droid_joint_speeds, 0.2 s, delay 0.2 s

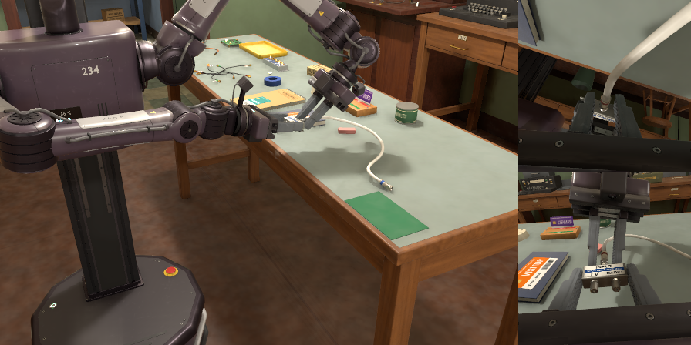R joints 83 -19 -97 82 -7 -8 -94, 274 450 880, -8 97 -23, 100 8 0, 54. L joints -1 144 -55 99 2 89 48, 271 491 875, -10 -68 -73, 97 9 -21, 23. Torso joints 507. Camera 1216 -47 1312, -81 35 -47, 41 91 -2

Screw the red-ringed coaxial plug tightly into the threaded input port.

[0.00, 0.01, 0.00, 0.02, 0.00, -0.01, 0.00, 0.60, -0.72, -0.06, 0.34, -0.40, 0.02, 0.64, 0.55, 0.93, 0.000]
